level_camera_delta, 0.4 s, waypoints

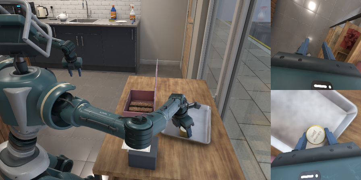R 245 640 750, 31 94 16, 44 0 -90, 55. L -381 513 1145, -3 94 34, 100 1 4, 44. Base. Camera 662, 0 48 88, 100 0 0

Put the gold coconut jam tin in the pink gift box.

R499476499500500500494 L500500500500500500500 B500500500
